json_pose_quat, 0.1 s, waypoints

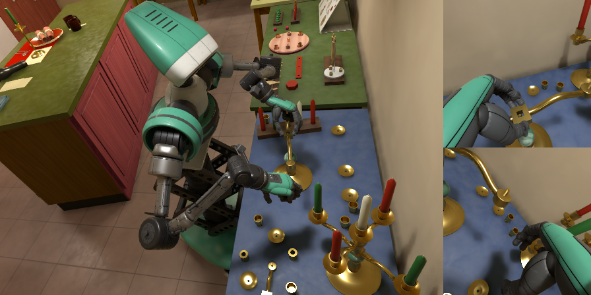R 401 -311 207, -1 0 -100, 94 35 0, 60, tips 15 9 124, 24 84 125, 6 84 125, -10 40 66, -21 40 59. L 413 -72 260, 7 -46 -88, -99 -11 -2, 25, tips 16 -27 124, 24 -67 126, 6 -67 125, -10 -43 56, -22 -41 51. Base. Camera 503 -861 1022, -29 65 -70, 96 20 -22
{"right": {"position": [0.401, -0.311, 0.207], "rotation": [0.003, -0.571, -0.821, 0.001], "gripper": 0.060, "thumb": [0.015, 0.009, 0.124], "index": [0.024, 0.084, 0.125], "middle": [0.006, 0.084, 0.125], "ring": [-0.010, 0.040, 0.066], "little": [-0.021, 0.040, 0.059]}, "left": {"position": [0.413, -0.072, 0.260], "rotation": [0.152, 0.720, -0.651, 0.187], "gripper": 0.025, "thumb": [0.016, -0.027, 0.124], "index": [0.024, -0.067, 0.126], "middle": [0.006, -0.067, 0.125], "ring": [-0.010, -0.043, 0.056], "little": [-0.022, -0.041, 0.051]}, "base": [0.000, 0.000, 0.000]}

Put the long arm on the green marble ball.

{"right": {"position": [0.402, -0.311, 0.207], "rotation": [0.004, -0.572, -0.821, -0.002], "middle": [0.006, 0.083, 0.125], "little": [-0.022, 0.040, 0.059]}, "left": {"position": [0.412, -0.072, 0.239], "rotation": [0.148, 0.727, -0.648, 0.173], "gripper": 0.011, "thumb": [0.019, -0.050, 0.117], "index": [0.022, -0.054, 0.122], "middle": [0.006, -0.058, 0.121], "little": [-0.021, -0.041, 0.051]}}
